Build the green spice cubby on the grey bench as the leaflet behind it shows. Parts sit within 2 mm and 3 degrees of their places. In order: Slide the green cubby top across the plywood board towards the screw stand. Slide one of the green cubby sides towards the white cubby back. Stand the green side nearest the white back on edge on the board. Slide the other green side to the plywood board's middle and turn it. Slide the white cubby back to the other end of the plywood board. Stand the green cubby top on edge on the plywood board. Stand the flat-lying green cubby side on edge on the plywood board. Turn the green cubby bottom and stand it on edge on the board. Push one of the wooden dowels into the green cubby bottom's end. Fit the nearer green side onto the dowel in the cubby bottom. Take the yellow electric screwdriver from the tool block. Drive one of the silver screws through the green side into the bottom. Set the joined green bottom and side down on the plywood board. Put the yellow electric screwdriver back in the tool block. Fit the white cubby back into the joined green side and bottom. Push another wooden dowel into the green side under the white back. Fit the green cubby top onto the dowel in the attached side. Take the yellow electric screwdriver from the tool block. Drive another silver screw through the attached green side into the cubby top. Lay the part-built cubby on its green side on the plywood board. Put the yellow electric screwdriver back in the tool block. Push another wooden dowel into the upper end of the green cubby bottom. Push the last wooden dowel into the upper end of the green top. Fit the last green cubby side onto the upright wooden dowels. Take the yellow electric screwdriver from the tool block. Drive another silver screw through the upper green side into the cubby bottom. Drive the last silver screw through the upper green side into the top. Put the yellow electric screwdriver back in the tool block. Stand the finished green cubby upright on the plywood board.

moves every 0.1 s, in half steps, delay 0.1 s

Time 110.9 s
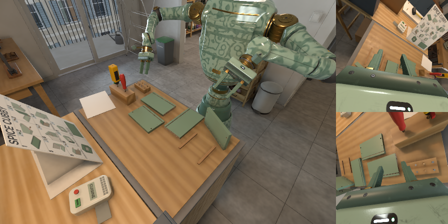C544 R462630481484581444433533566050e483567580 L554590376434560455428466560050e659573388

L483518525
L467534548500502500500
L455548566503504501500
L447556577503504501500
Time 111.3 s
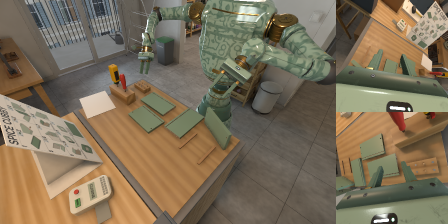C544 R462630481484581444433532566050e483567580 L550594381434560455428466560050e655576388

L444558580501504502500
L443560583501504502500
L446560584503504501500
L446558584503504501500
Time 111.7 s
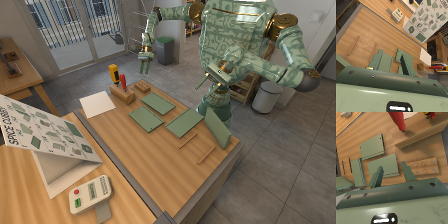C544 R462630481484581444433532566050e483567580 L538606397432560458430464562050e640587390

L443560583503506501500
L443560583
L445560582503504501500
L446558584503504501500
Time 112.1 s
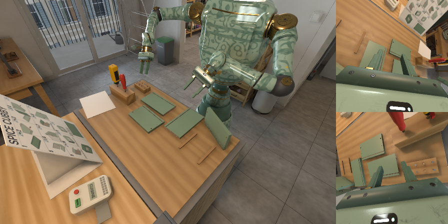C544 R462630481484581444433532566050e483567580 L526619415431561461432463563050e624598398

L448556578501506502500
L454550569
L463540554
L480524533502502499500
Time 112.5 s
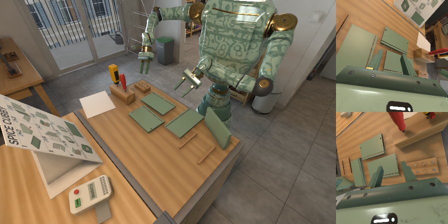C544 R462630481484581444433532566050e483567580 L515631431429561464434462565050e612606409

L493508514
L499502503
L500500500
hold
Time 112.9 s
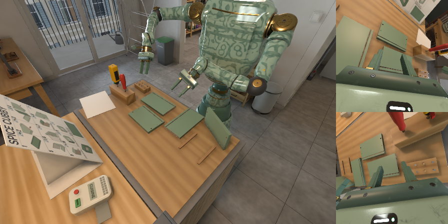C544 R462630481484581444433533566050e483567580 L512634435429561465434461565050e609607412

hold
hold
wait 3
R500512491 L494508496
R499530478 L485522491
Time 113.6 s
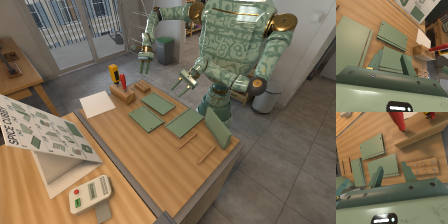C544 R462630481484581444433533566050e483567580 L512634435429561465434461565050e609607412

R495556460 L469542485500502500500
R491574447 L456558480
R493586440 L449568475501502502500
R494590439500502500500 L449570475501504502500
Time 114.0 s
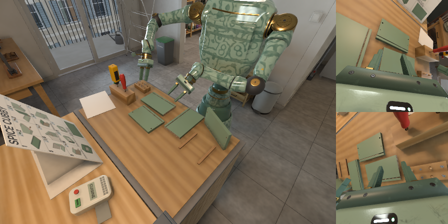C544 R461641473484581444433533566050e481578573 L506643433429562465435461565050e606607413

R495584445 L455566478
R495572454 L462560484
R496556467 L474550490
R499542478 L482540495
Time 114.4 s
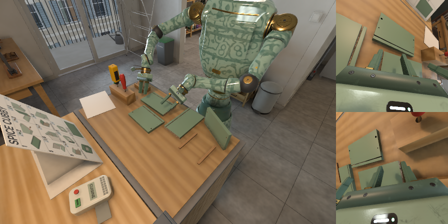C544 R460658462484581444433533567050e482593560 L496657428428561467436461566050e600607418

R502524486 L487526501
R506512489 L488514508
R508504490 L489504509
R509500491 L491498509
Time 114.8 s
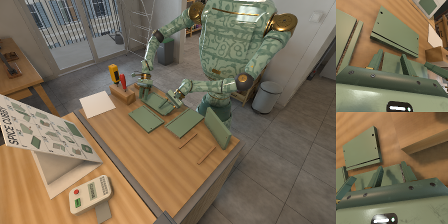C544 R460665458484581444433533567050e483597556 L492663428428561467436461566050e597607423

R512490492 L492488512
R515476495 L496476515501502502500
R521454502 L501454522
R527438507 L508436527
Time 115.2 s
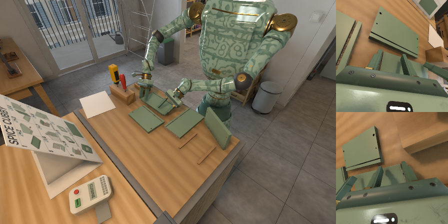C544 R460663458482582445433531568052e483597556 L492662428429562465435462566052e596607423

R533430514 L516428536e511490475
R540432521 L523432542
R546436530 L528436549
R550440532 L532438551
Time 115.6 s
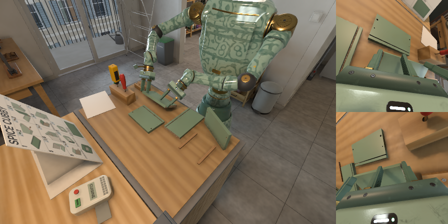C544 R465650463481582445433530568052e481590563 L496649433429561465435463566052e599606418

R550440532 L532438551
R545438528 L528438547
R538440520496498495500 L519438537
R528444509 L510442528
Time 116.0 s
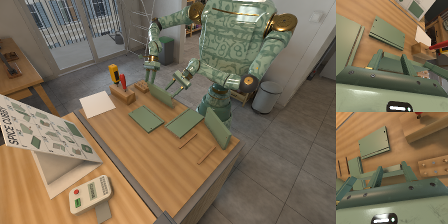C544 R472638471481582445433530568052e481580571 L504637441429561465435463566052e601608418

R520460500 L503458521
R514476496 L498476514
R512488492 L496488511
hold
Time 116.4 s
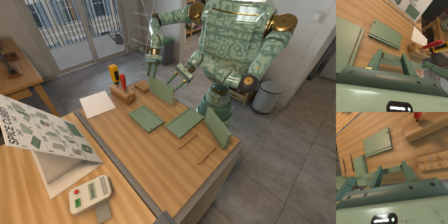C544 R475630473481582445433530568052e481575574 L506629443429562465435463566052e601607418

hold
hold
B502503500
B506512500
